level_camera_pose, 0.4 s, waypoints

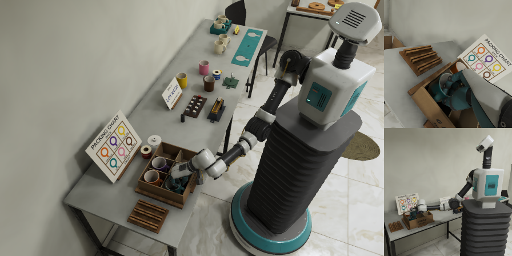R -51 1142 706, -5 100 1, -100 -5 3, 2, tips 12 33 126, 25 48 119, 6 51 117, -10 40 66, -21 39 60. Base. Camera 1227, 1 73 68, 100 -1 0
R487785427495600501400495503002t500500500i500500500m500500500r500500500l500500500 B500500500

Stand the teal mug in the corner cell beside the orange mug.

R488787427495600501400495504023t502493499i502518505m500516507r500500499
